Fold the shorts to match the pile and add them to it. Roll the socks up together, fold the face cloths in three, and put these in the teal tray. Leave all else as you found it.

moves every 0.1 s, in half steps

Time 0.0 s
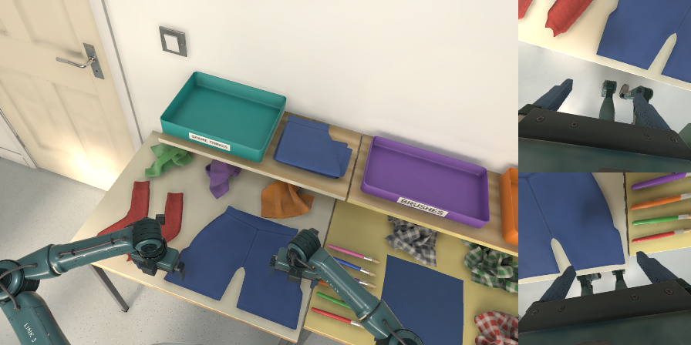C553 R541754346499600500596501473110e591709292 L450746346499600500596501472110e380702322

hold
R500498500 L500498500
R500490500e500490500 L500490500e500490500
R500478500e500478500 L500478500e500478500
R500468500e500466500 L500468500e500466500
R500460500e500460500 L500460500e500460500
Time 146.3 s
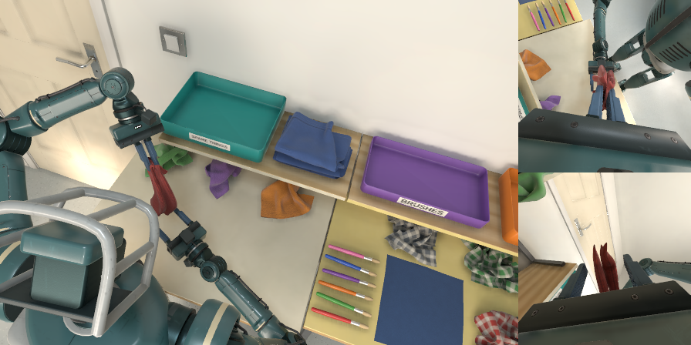C553 R444739387427483566433500425066e538758299 L447687390529587459419500441009e364667393

R481496520503502504500
R483494517505502503500
R486496515
R492496512502502502500
R495500505
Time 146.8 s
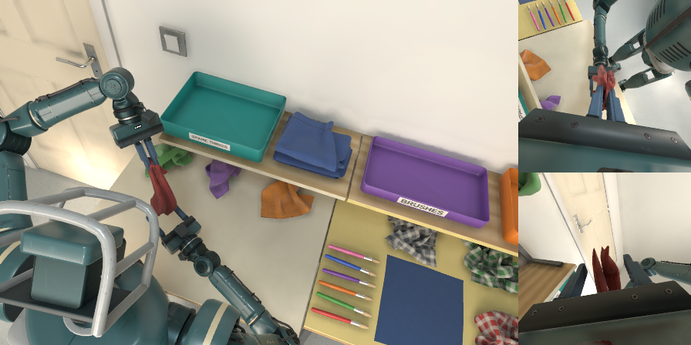C553 R441738391428479566432500427066e533760303 L447687390529587459419500441009e364667393

hold
R500500500
hold
R500500500500500500489
R496498503500498500500
R493496505500498500480
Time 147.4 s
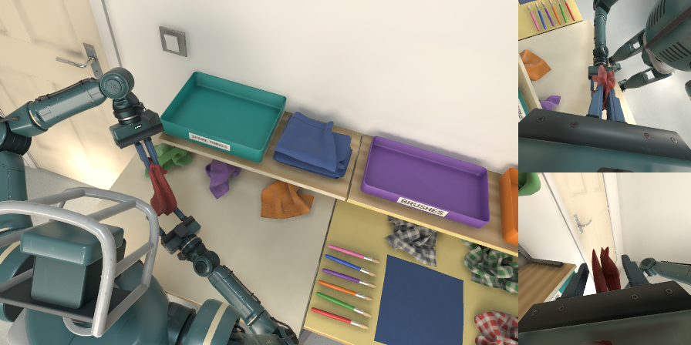C553 R440738391428479566432500426055e533760304 L447687390529587459419500441009e364667393

R493496507500498500500
R491496506500496500487
R493494507500496500500
R493494507500498500486
R494496503500498500500
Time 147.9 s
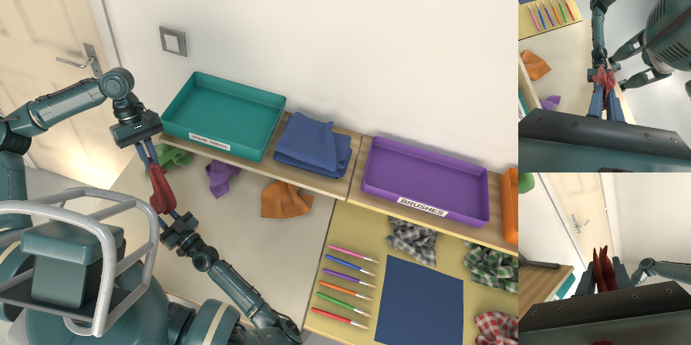C553 R438736393426479564434500425025e533759308 L447687390529587459419500441009e364667393

R498498500500498500486
hold
R500498500500500500487
hold
R500496500
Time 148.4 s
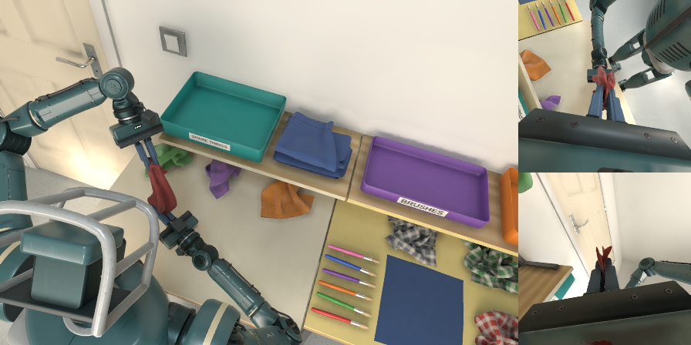C553 R438736393426479564435500424004e533758309 L447686390529587459419500441009e364667393

R500498500
hold
hold
R500500500
hold
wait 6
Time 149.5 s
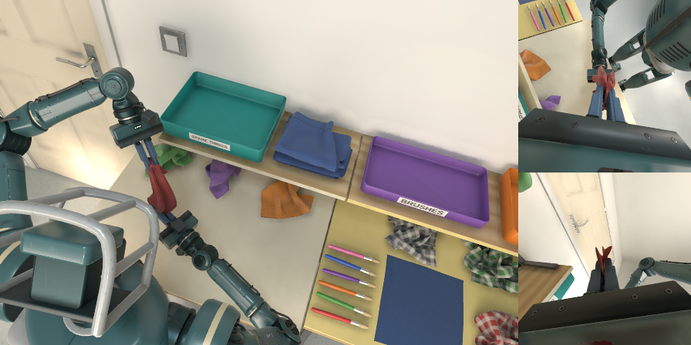C553 R438735393426479564435500424004e533759308 L447687390529587459419500441009e364667393

R500500500503500495500 L488506490
R500500500509502492500 L478510482
R500500500514504487500 L481508485
R500500500520506484500 L491504495
R500500500523506482500 L498504500
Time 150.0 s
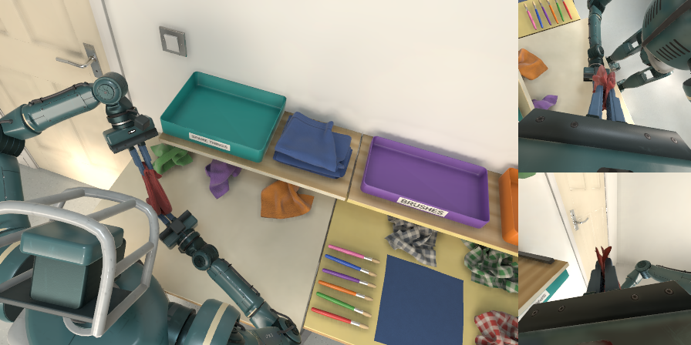C553 R438735393426479563433516427004e533759308 L443688388529587459419500441009e360668392

R500500500525506479500
R500500500525506479500 L498502500
R500500500525506479500 L496502501
R500500500525508479500 L496502501
R500500500525508479500 L496502503
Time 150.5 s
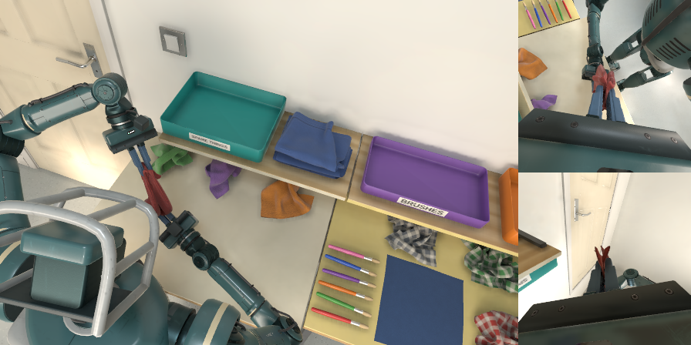C553 R438736393426479563435544438004e534758309 L443689388529587459419500441009e359668392

R500500498525508479500 L498502500
R500500500525506479500 L498502500
R500498500525506479500 L498502500
R500500500525508479500 L496504503
R498500500525508479500
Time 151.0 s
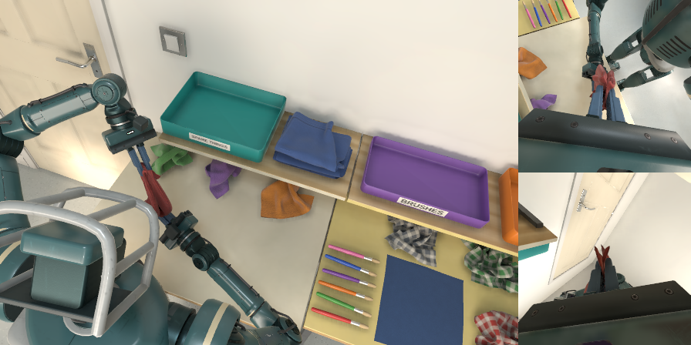C553 R438736393426479563442568455004e533759308 L442690388529587459419500441009e358669392

R500500500525506479500 L496502501
R500500500525506479500 L496502501
R500500500525508479500
R500500500525508479500 L498502500
R500500500525506479500 L498502500
